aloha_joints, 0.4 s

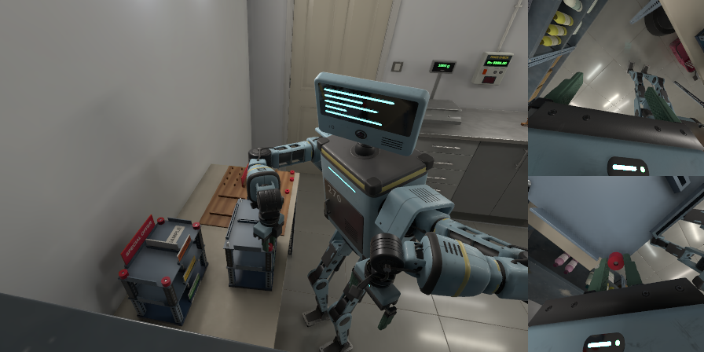R joints 104 2 -82 83 -89 98 142, 436 59 261, 0 0 -100, -88 -48 -1, 27. L joints 23 109 4 131 113 -88 40, 286 392 317, 0 0 -100, 0 -100 0, 110. Torso joints 497. Base. Camera 694 672 1032, -30 -76 -58, -93 37 0
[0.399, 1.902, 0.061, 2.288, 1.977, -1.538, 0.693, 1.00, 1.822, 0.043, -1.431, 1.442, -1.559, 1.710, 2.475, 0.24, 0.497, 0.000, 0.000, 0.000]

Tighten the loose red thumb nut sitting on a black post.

[0.398, 1.904, 0.064, 2.287, 1.978, -1.538, 0.693, 1.00, 1.819, 0.044, -1.437, 1.444, -1.563, 1.704, 2.796, 0.38, 0.497, 0.000, 0.000, 0.000]
